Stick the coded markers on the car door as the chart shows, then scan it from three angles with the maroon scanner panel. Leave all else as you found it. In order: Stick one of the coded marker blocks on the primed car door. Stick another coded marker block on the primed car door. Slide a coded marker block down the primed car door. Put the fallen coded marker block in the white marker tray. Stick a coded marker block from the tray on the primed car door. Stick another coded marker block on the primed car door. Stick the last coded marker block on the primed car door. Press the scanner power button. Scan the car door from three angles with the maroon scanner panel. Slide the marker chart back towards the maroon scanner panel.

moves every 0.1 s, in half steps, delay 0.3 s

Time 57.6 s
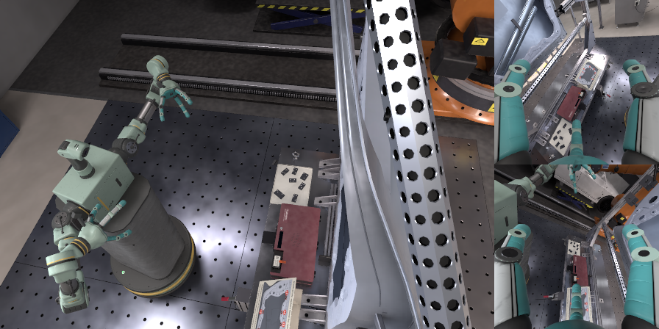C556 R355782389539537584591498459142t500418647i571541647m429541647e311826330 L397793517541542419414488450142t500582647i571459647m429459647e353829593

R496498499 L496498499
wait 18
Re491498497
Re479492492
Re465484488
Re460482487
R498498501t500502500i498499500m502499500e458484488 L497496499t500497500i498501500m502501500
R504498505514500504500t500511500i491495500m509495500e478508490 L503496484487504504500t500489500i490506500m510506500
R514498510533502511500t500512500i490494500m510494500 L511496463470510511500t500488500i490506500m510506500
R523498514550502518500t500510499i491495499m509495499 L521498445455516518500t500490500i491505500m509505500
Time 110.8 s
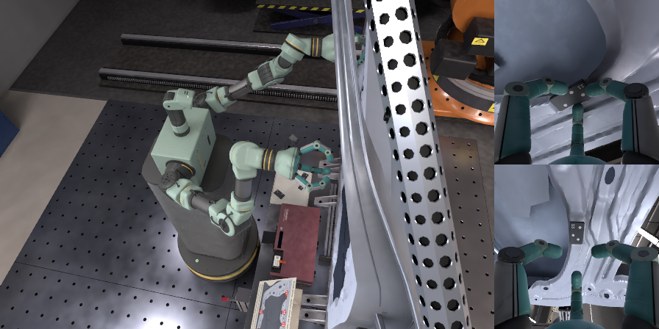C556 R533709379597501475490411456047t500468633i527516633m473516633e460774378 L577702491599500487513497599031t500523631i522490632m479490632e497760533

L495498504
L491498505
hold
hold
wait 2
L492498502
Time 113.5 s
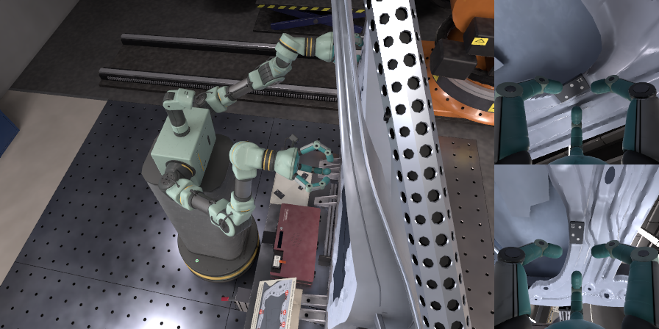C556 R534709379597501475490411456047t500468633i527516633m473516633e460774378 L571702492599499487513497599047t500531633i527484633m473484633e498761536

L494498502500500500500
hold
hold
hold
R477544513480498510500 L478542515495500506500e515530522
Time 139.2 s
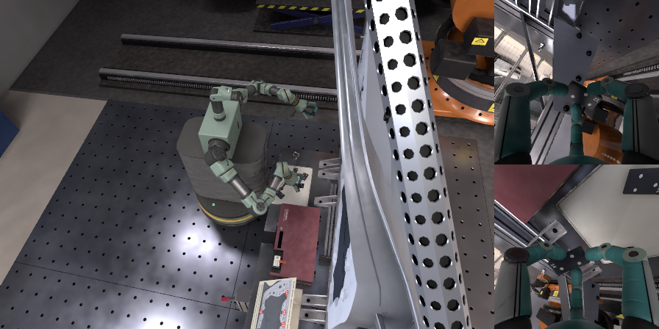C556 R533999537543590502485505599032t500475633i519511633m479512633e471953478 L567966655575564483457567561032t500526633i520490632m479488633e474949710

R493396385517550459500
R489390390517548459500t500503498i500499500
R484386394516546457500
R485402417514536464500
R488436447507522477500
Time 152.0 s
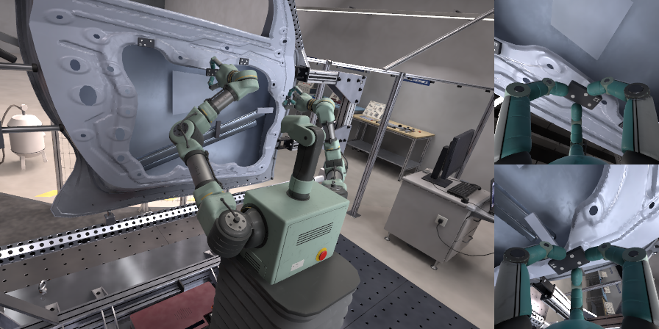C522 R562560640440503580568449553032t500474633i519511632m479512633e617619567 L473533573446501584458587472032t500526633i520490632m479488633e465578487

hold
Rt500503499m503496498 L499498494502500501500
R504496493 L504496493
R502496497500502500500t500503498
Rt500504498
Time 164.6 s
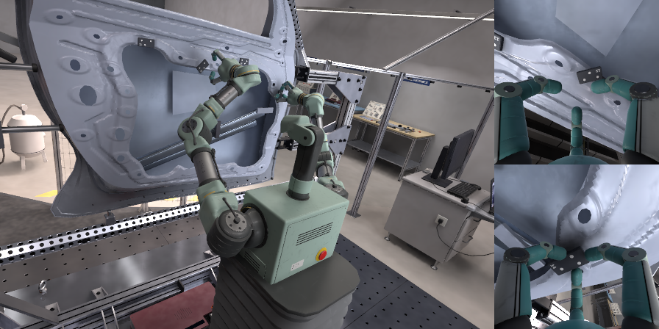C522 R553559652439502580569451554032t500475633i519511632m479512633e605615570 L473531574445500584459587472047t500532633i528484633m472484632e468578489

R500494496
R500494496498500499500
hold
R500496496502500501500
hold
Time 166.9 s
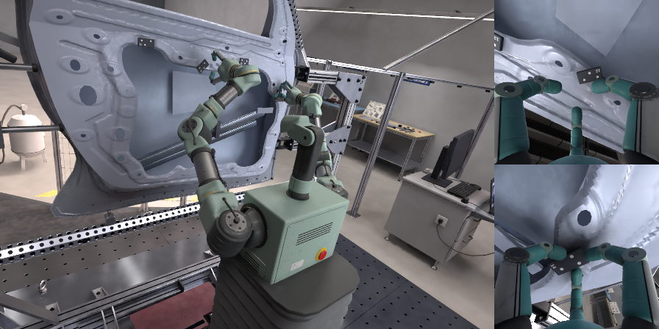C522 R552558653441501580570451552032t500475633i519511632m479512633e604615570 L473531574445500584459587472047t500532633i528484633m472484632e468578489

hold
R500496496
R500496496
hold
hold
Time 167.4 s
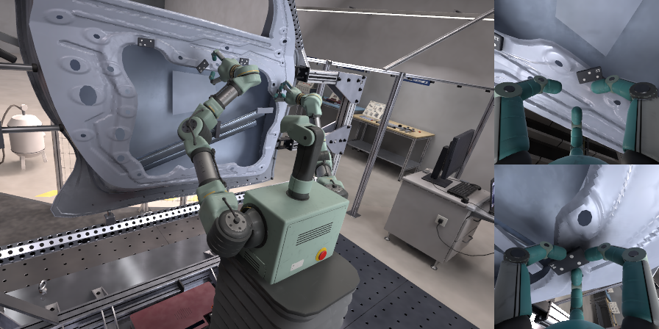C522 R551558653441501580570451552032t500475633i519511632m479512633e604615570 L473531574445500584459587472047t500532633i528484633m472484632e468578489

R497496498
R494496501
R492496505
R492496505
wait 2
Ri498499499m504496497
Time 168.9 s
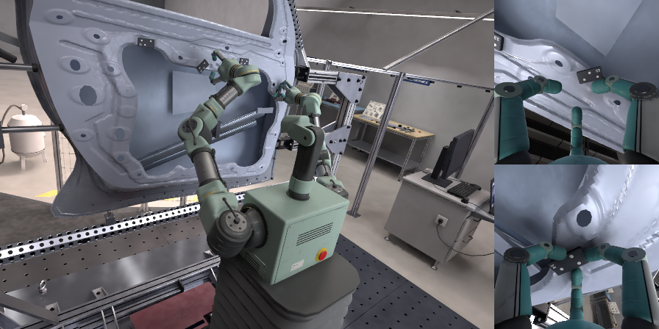C522 R551558655441501580570451552031t500475633i518510632m479512633e603615570 L473531574445500584459587472047t500532633i528484633m472484632e468578489

Ri500500501
Ri499500500m504497498
hold
hold
R501496494
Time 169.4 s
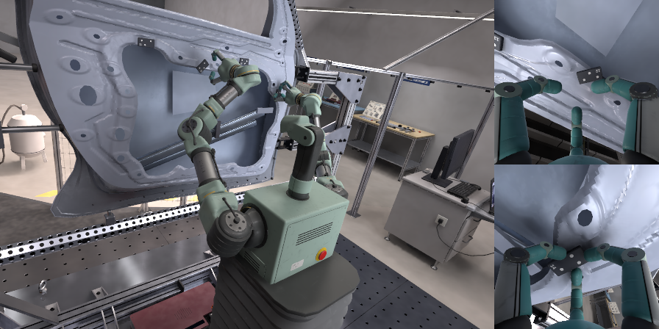C522 R551558654441501580570451552031t500475633i518510632m479512633e603615570 L473531574445500584459587472047t500532633i528484633m472484632e468578489

R505496489
R509496482
R512496477
R519496469
R522496464
R516496470
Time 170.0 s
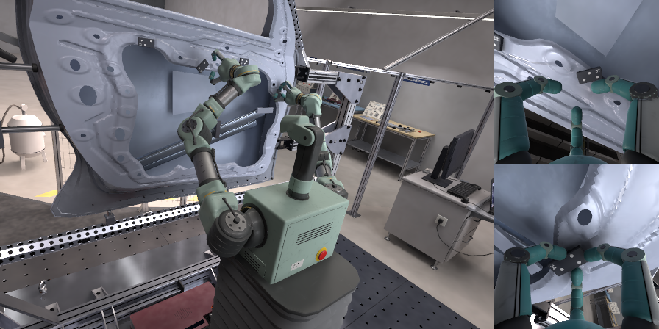C522 R552559654441501580570451552030t500475633i518510632m480512633e604615570 L472531574445500584459587472047t500532633i528484633m472484632e468578489

hold
R501496491
hold
hold
R492496505502500504500
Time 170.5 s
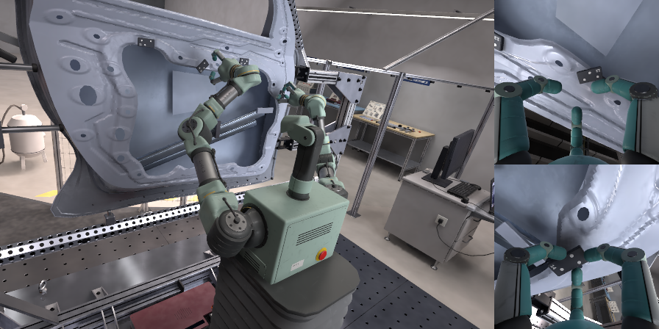C522 R555558649441501580570451552030t500475633i518510632m480512633e609617569 L473530574445500584459587472047t500532633i528484633m472484632e468578489

R486496510506502506500t500503498i500499499m502496498
R482498517507500507500
R483498515509498508500
R489498510
R493498503504498505500
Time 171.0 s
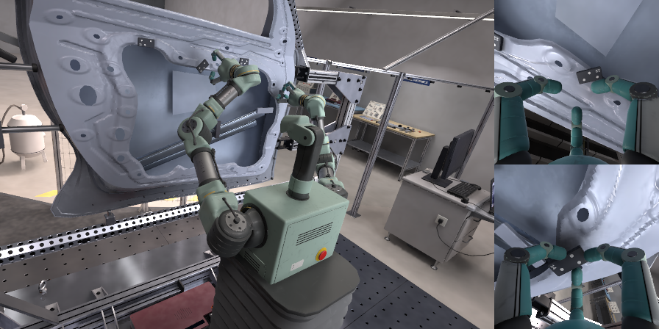C522 R554558650441499581570451552030t500475633i518510632m480512633e608618570 L472531574445500584459587472047t500532633i528484633m472484632e468578489

hold
hold
hold
hold
R499494494497504498500
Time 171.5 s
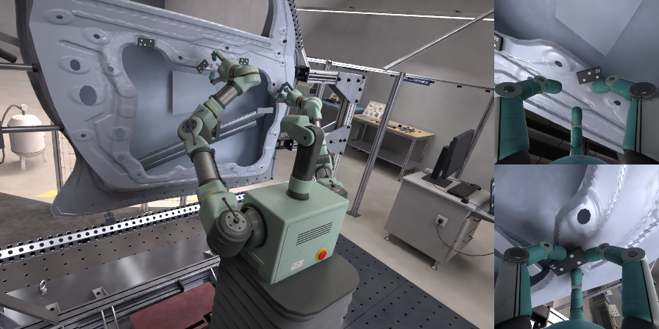C522 R552559653440494580572452550030t500475633i518510631m479512633e606620570 L472531574445500584459587472047t500532633i528484633m472484632e468578489

R499494494495508497500
R499492494497506498500
R500494496502500501500
hold
hold
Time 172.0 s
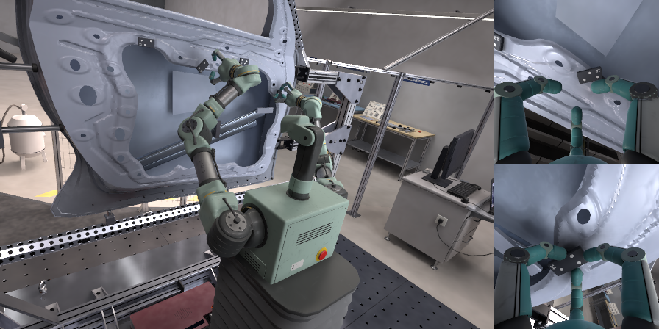C522 R552559653441495581572452550031t500475633i518510631m479512633e605619570 L473531574445500584459587472047t500532633i528484633m472484632e468578489

hold
hold
hold
hold
hold
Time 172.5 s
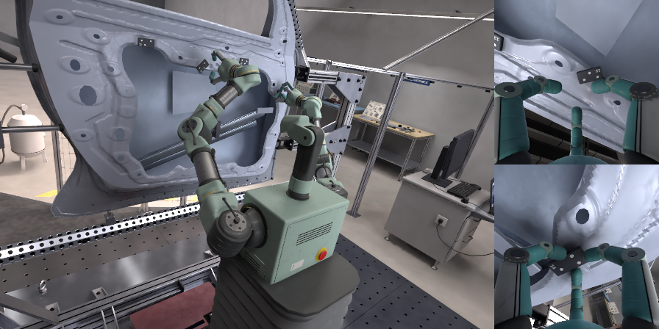C522 R552558653441495581573452550031t500475633i518510631m479512633e605619570 L473531574445500584459587472047t500532633i528484633m472484632e468578489

R494496499
R492496502
R490496505
R491496506
hold
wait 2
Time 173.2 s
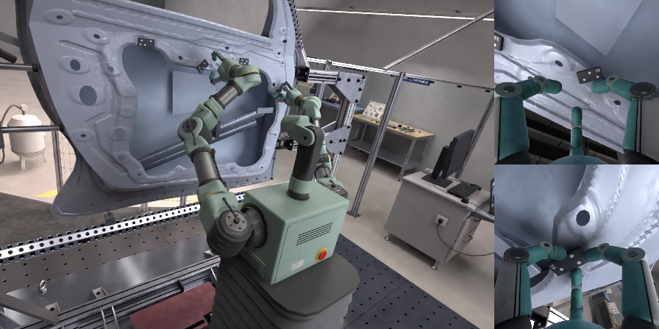C522 R551558654441495581573452550031t500475633i518510631m479512633e604619570 L473531574445500584459587472047t500532633i528484633m472484632e468578489

hold
hold
R501496494
R504496490
hold
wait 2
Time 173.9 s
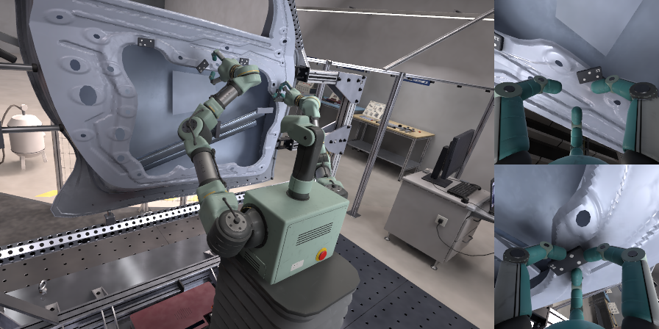C522 R551558655441495581573452550031t500475633i518510631m479512632e603618570 L473531574445500584459587472047t500532633i528484633m472484632e468578489

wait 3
R501496491
R505496489
R508496484
R514496478
R519496469
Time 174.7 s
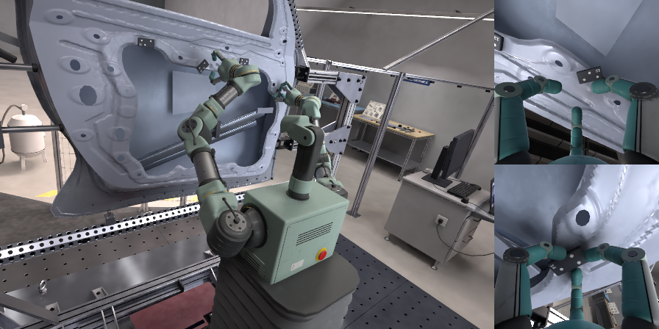C522 R551558654441495581573452550031t500475633i518510631m479512632e604619570 L473531574445500584459587472047t500532633i528484633m472484632e468578489

R522496464
R516496470
hold
hold
hold
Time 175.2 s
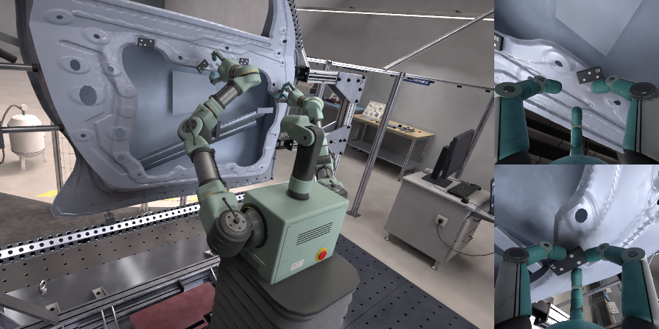C522 R554558650441495581573452549031t500475633i518510631m479512632e608620570 L473531574445500584459587472047t500532633i528484633m472484632e468578489

hold
hold
R493496503501500498500
R488496511502500497500
R482498517
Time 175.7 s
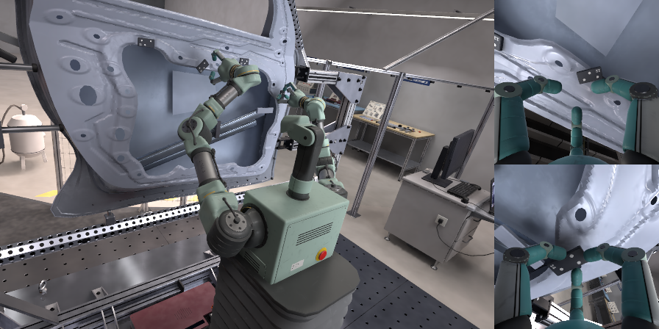C522 R555558648441495581573452550031t500475633i518510631m479512632e609621569 L472531574445500584459587472047t500532633i528484633m472484632e468578489

R482498517502500497500
hold
hold
hold
hold
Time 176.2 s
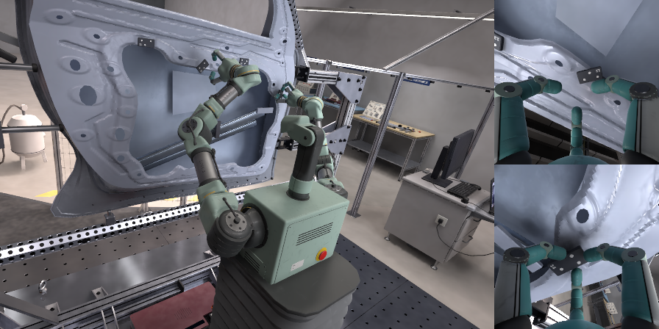C522 R553558651441495581572451549031t500475633i518510631m479512632e606620570 L473530574445500584459587472047t500532633i528484633m472484632e468578489

R500496496
hold
R498496496502500501500
R497496498503500502500
R497496498
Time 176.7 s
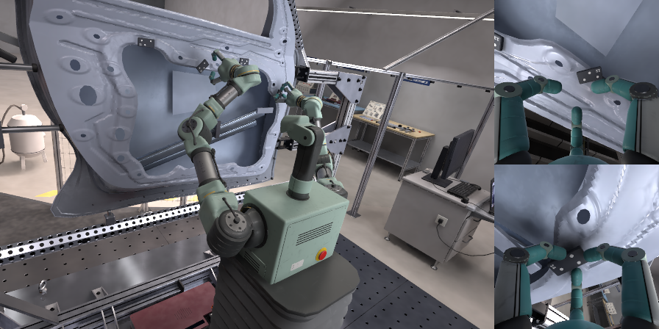C522 R553558652441495581571450549031t500475633i518510631m479512632e606619570 L473530574445500584459587472047t500532633i528484633m472484632e468578489

R497496498500500500500
hold
hold
hold
hold
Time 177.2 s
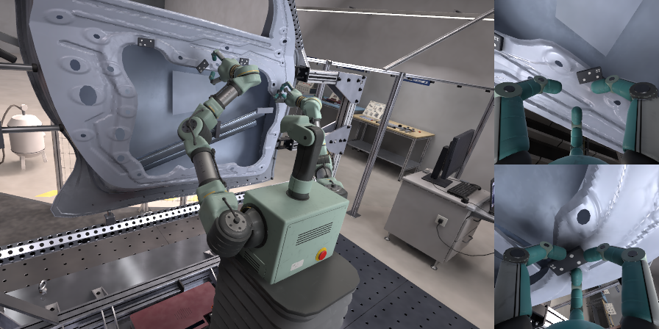C522 R552558653441494581572450548031t500475633i518510631m479512632e605620570 L472531574445500584459587472047t500532633i528484633m472484632e468578489

R498496496502500501500
hold
R498496496499500497500
hold
hold
hold
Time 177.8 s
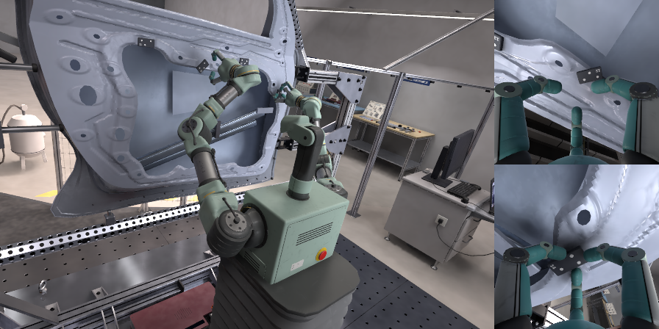C522 R552558653441494581572450549031t500475633i518510631m479512632e605620570 L473531574445500584459587472047t500532633i528484633m472484632e468578489

R499496494502500504500
hold
hold
R498496496498500499500
hold
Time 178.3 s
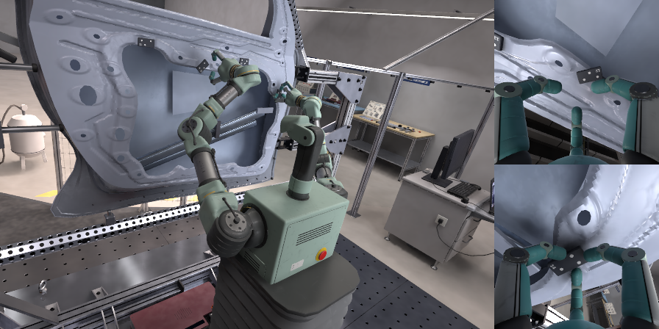C522 R552558653441494581572450549031t500475633i518510631m479512632e605619570 L473530574445500584459587472047t500532633i528484633m472484632e468578489

hold
hold
R500496496502500501500
R500496496503500502500
hold
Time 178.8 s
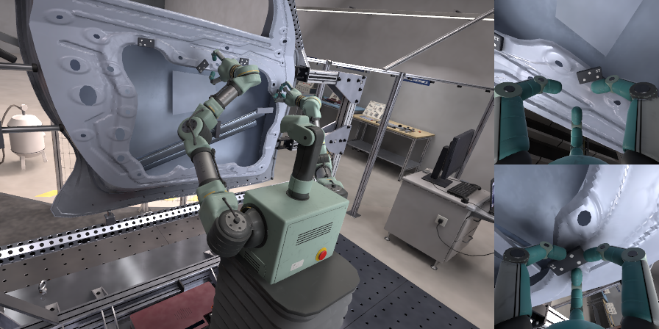C522 R552558653441495581572450549031t500475633i518510631m479512632e605619570 L473531574445500584459587472047t500532633i528484633m472484632e468578489

R500496496501500498500
R501496494
hold
R501496494498500499500
R499496494
hold
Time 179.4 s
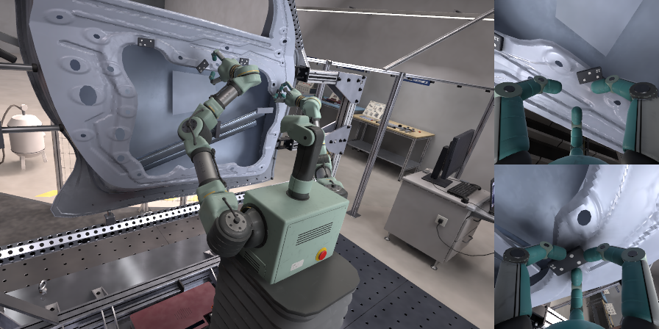C522 R552558653441494581571450549031t500475633i518510631m479512632e605619570 L473531574445500584459587472047t500532633i528484633m472484632e468578489

hold
R498498496503500502500
R498498496505500503500
R498498496503500502500
R498496496500500500500
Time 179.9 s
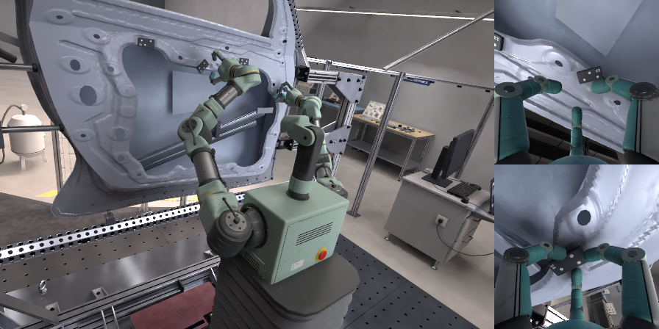C522 R552558653441495581571450549031t500475633i518510631m479512632e605619570 L473531574445500584459587472047t500532633i528484633m472484632e468578489

hold
hold
hold
hold
R499496497
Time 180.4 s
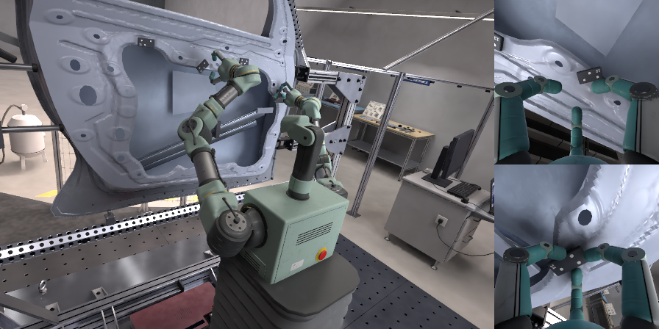C522 R551558654441494581572450548031t500475633i518510631m479512632e605619570 L473531574445500584459587472047t500532633i528484633m472484632e468578489

R496496500
R493496503
hold
R496496500
hold
hold
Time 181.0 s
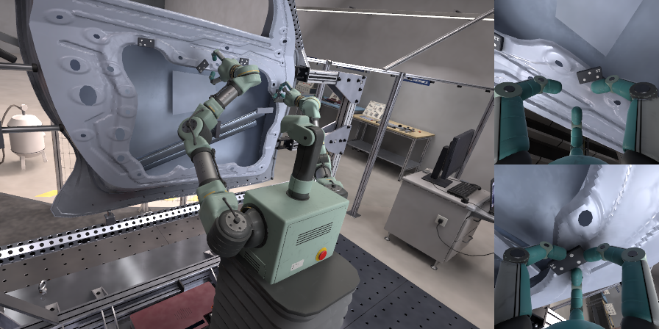C522 R551558654441494581572450549031t500475633i518510631m479512632e604619570 L473531574445500584459587472047t500532633i528484633m472484632e468578489

hold
R500496493i498500499m504496498
R502496489t500504499m504495498
hold
Rt500503499i500500501m503496499
Ri501500501m503496498
R503496492
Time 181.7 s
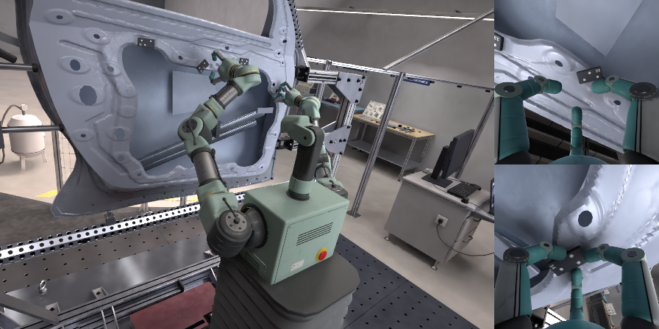C522 R551558654441494581572450548030t500475633i517510631m479512633e604619570 L473531574445500584459587472047t500532633i528484633m472484632e468578489

hold
hold
hold
hold
R499498497
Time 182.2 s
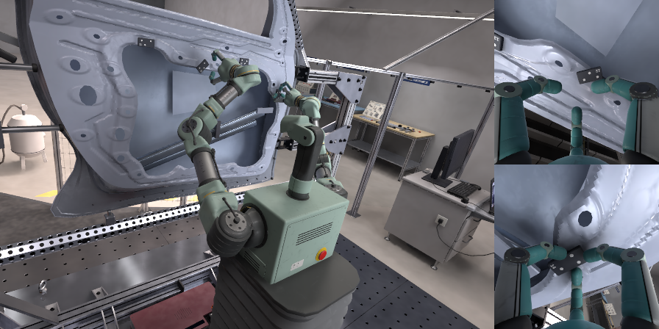C522 R551558654441494581572450548030t500475633i517510631m479512633e604619570 L473530574445500584459587472047t500532633i528484633m472484632e468578489

hold
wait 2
R501496491
R503496488
R509496482
R514496478
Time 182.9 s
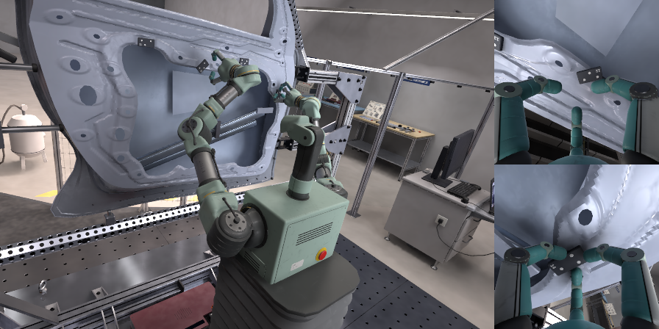C522 R551559654441494581572450549030t500475633i517510631m479512633e604619570 L473531574445500584459587472047t500532633i528484633m472484632e468578489

R519496469
R521496466
R516496470
hold
hold
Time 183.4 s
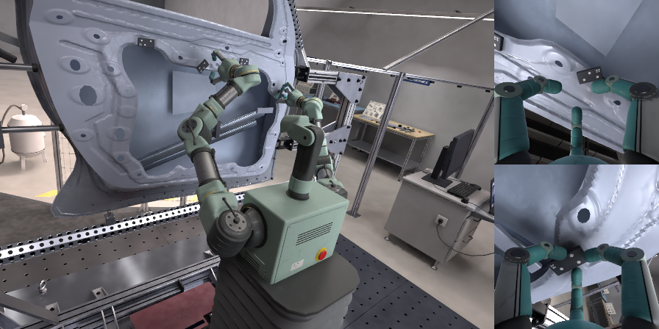C522 R554559650441494581572450548030t500475633i517510631m479512633e608621569 L473531574445500584459587472047t500532633i528484633m472484632e468578489

hold
hold
hold
hold
R500494493
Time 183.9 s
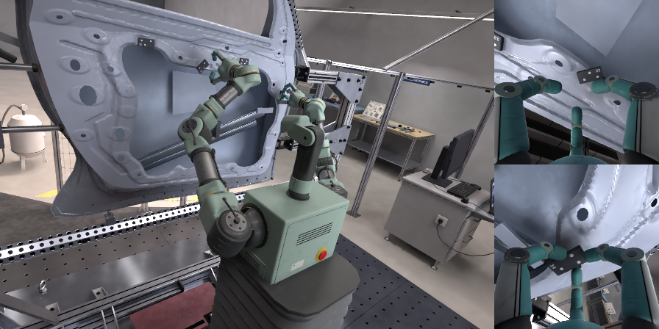C522 R555559648441494581572450548030t500475633i517510631m479512633e610621569 L473531574445500584459587472047t500532633i528484633m472484632e468578489

hold
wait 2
R493496503498502499500
R487496513
R482496517500500500500
R483496515502498501500
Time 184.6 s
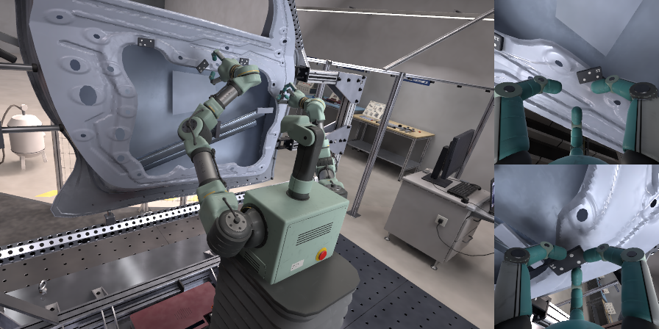C522 R555558648441494581572450548030t500475633i517510631m479512633e610621569 L473530574445500584459587472047t500532633i528484633m472484632e468578489

R490496508503498502500
hold
hold
hold
hold
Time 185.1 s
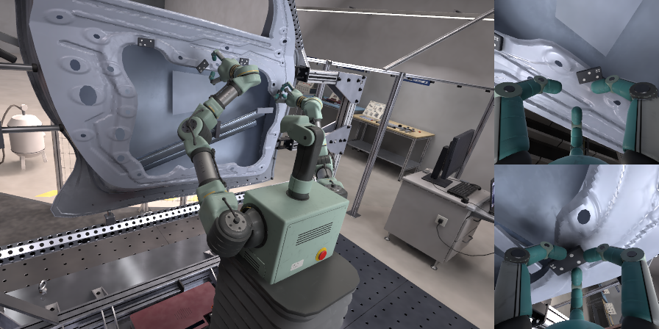C522 R553558652441494581572450549030t500475633i517510631m479512633e606620570 L472531574445500584459587472047t500532633i528484633m472484632e468578489

hold
hold
hold
R496498495500498500500
hold
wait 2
